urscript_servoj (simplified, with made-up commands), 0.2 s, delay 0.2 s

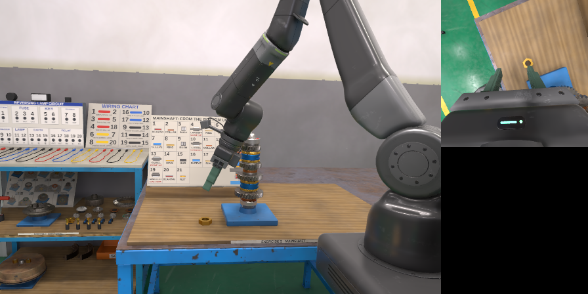R joints -45 38 98 27 24 129, 426 344 157, 14 39 -91, 96 -28 3, 55. Torso joints 484. Base. Camera -460 409 403, 98 -10 -16, -10 -99 3
servoj([-0.7913, 0.6582, 1.7160, 0.4634, 0.4129, 2.2440])
rq_move(128)
set_torso([0.484])
set_base([0.000, 0.000, 0.0000])

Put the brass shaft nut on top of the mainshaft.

servoj([-0.7969, 0.8263, 1.5281, 0.1738, 0.6430, 2.3307])
